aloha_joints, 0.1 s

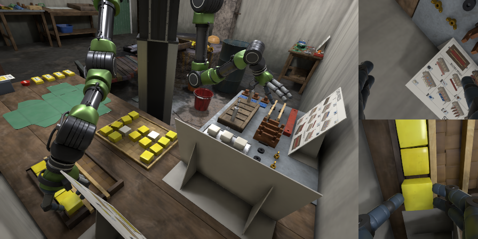R joints -3 42 45 -31 -60 -126, 753 -230 76, 0 0 -100, -76 66 0, 41, tips 0 -30 145, 12 28 146, -12 28 147. L joints 36 1 135 -32 -110 -43, 416 548 287, 61 56 -56, -77 25 -59, 126, tips 0 75 145, 12 -74 147, -12 -74 147. Torso joints 650. Base. Camera 1061 21 622, -80 12 -58, 7 99 11
[0.631, 0.015, 2.349, -0.552, -1.923, -0.744, 1.00, 0.000, 0.075, 0.145, 0.012, -0.074, 0.147, -0.012, -0.074, 0.147, -0.059, 0.729, 0.788, -0.543, -1.043, -2.202, 0.32, 0.000, -0.030, 0.145, 0.012, 0.028, 0.146, -0.012, 0.028, 0.147, 0.650, 0.000, 0.000, 0.000]

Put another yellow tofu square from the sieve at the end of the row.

[0.632, 0.015, 2.349, -0.552, -1.923, -0.744, 1.00, 0.000, 0.075, 0.145, 0.012, -0.074, 0.147, -0.012, -0.074, 0.147, -0.060, 0.749, 0.691, -0.569, -0.978, -2.152, 0.21, 0.000, -0.023, 0.144, 0.012, 0.023, 0.145, -0.012, 0.023, 0.146, 0.650, 0.000, 0.000, 0.000]
